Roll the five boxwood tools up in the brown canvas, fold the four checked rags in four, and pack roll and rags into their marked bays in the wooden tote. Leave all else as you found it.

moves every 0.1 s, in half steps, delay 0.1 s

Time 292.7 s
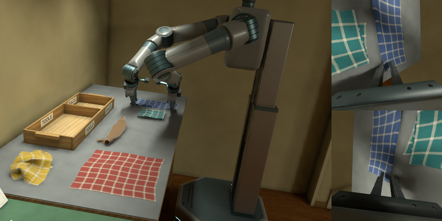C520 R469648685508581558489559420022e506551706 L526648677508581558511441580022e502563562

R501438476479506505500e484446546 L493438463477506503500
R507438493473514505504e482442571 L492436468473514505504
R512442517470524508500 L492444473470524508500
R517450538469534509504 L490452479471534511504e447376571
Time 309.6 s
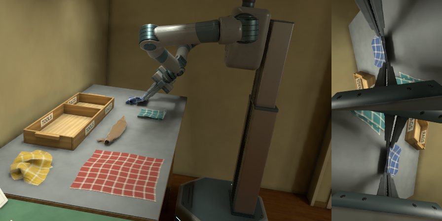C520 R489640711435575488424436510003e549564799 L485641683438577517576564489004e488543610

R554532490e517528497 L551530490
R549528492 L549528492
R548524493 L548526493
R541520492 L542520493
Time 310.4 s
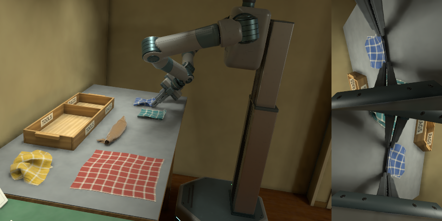C520 R501648710435575488424436510003e554572798 L497648681438576517576564489004e492557612

R501498499
L503498497
hold
R503496497500500500511 L503496497500500500510
R506494497 L507494498
R513488495500500500518 L514488497500500500508
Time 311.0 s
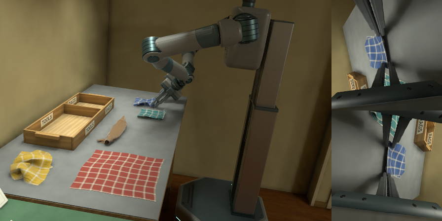C520 R501648710435575488424436510014e555572798 L498649681438576517576564489014e492557612

R523476497500500497500 L524478495500500497500
R532464495498500493500 L532466492500500492503
R538450495498500487500 L537450491498500487500e489464495
R537442496500502480507 L534440485498500482504e484448485
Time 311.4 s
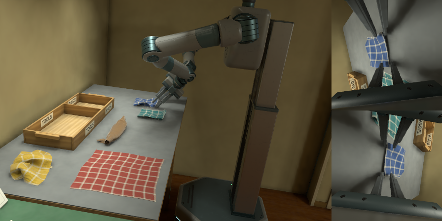C520 R503645709436576488423437510023e555571799 L500646680439577517577563489025e492556612

R532432498504504473500 L529432475494498475500
R527426504508506463504e438426493 L522424466491496466504
R523420505512506459500e425412486 L513418457488496461500
R520416508514508453504 L509414450486496456504
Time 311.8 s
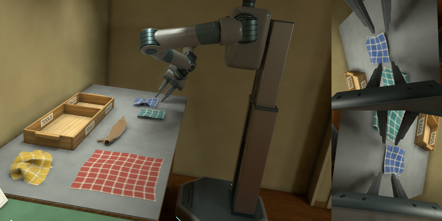C520 R509635710448584490415449512034e551565799 L505636677450586514585551488033e489547609

R519414509516508452500 L507412449486496456500
R517414511516508452500 L507412449486498456503
R517420511513508454500 L507418455488498461500
R514430508510506463500 L506430462491498466500
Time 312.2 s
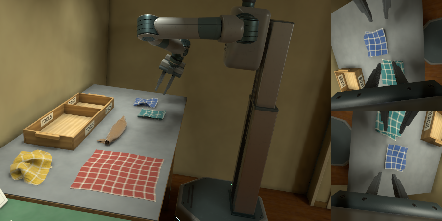C520 R511623711469595498406470512038e540550797 L505623669470595506594530487040e486531598

R510452504508504474500 L505452474494498478500
R507472501504502487503
hold
hold
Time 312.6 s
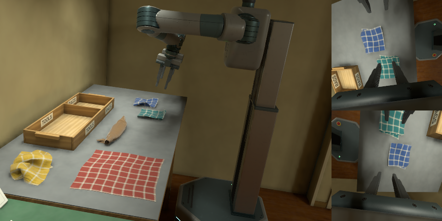C520 R512615712482598502403482513041e534542794 L506616666482598503597518487040e486522590

hold
hold
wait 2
B500501500
B500505500
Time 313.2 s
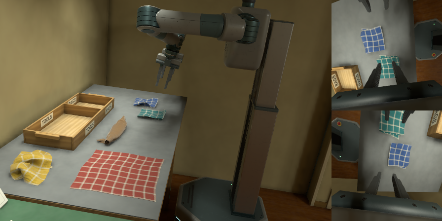C520 R512615712482598502402482513041e534541794 L506616665482598502597518487040e486522590

B500511500
B500519500
B500527500
B500535500
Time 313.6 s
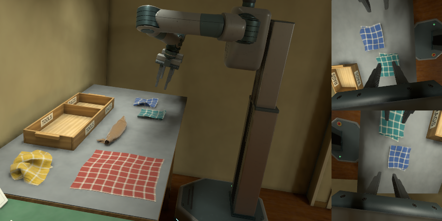C520 R512615708482598502403482513041e534541790 L505616661482598502597518487040e486522586

B500541500
B500547500
B500553500
B500558500
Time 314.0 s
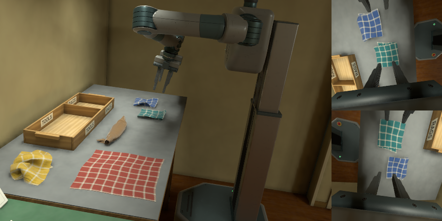C520 R509615690482598502402482513041e531541774 L503616643482598502597518487040e484522570

B500563500
B500567500
B500571500
B500573500
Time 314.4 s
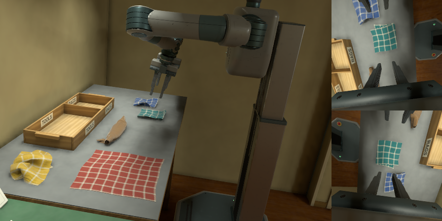C520 R506615668482598502403482513041e528541749 L500616621482598502597518487040e481522545

B500575500
B500576500
B500577500
B500577500
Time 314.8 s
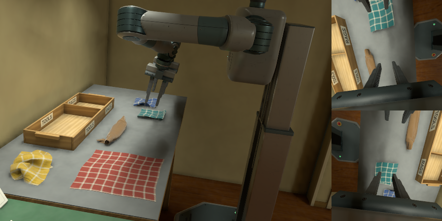C520 R502615633482598502403482513041e524541719 L496616586482598502597518487040e477522515

B500576500
B500574500
B500571500
B500567500
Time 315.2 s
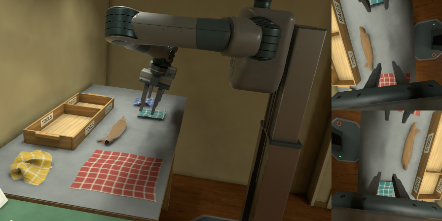C520 R498615602482598502402482513041e520541688 L492616556482598503597518487040e473522484

B500563500
B500559500
B500554500
B500548500
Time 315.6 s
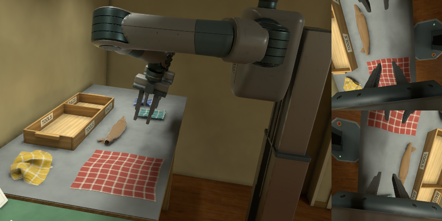C520 R495615577482598502403482513041e517541662 L488616530482598503597518487040e469522458

B500541500
L503498503499500499500 B500535500
B500528500
B500521500
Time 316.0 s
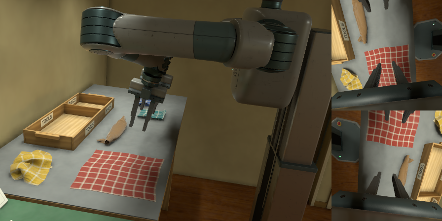C520 R493615561482598502402482513041e515541645 L486616514482598503598518487040e467522441

B500513500
hold
hold
hold
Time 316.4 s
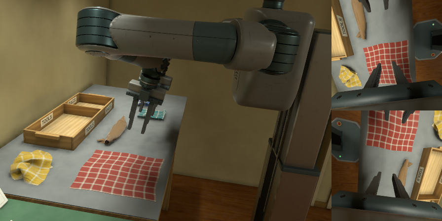C520 R492615556482598503403482513041e514541638 L486616509483599502598517487040e466522434

hold
hold
hold
R492508476500500497500 L495508470500500497500
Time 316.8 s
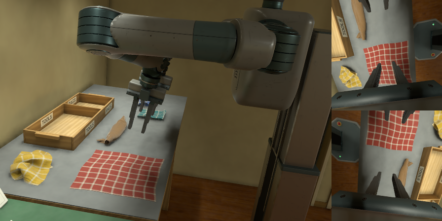C520 R492615557482598502403482513041e514541639 L486616510483599502598517487040e466522435

R485520455500498494500 L486518445500498494500
R476532430500498489500 L477532411500498489500
R468540412500496486500 L470540389500496486500
R464544402500496486500 L469546376500496486500
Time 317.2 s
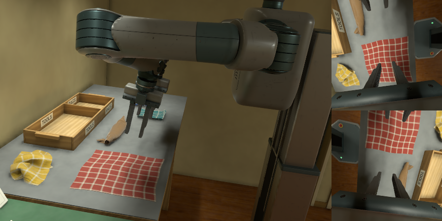C520 R490618552485599502402485513041e510543634 L484618504485599502598515487040e467523428

R465548400498496484500 L467548375500496486500e539516369
R465556403497496486500 L469556376500496486500e544518379
R468566409497496486500 L470566383498496487500
R470580419497498489500 L473580392498498487500
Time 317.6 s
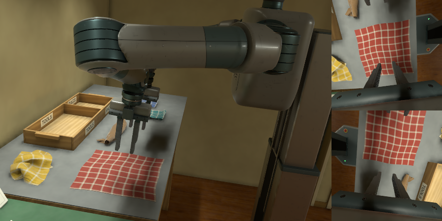C520 R484626536494600501401494511041e501549620 L478626484494600501599506489040e472526408

R476592430500498492500 L476592406498498490500
R482596447500500494500 L481596424
R488592464 L489592445498500496500
R492582479499500499500 L495580468499500499500
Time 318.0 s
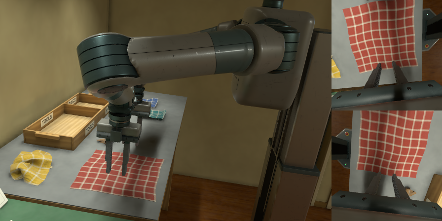C520 R480640525500600501400500510041e497557608 L474640470500600501600501490040e478531395

R498568490 L498566484
R500550497 L501550496e497528511
R503534500e503516494 L503534500
L501518501
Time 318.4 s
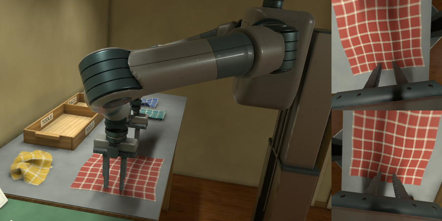C520 R479650523500600500400500510041e498564604 L474650467500600500599500490040e480538394

hold
hold
hold
hold
R499502501500500500494 L500502500500500500495
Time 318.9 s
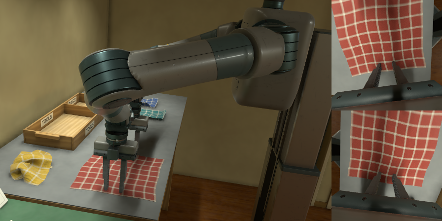C520 R479652523500600500400500510041e498564604 L474651467500600500600500490040e479539395

R499502501500500500490 L499502501500500500490
L497502500
R496500502500500500494 L496502502500500500494
hold
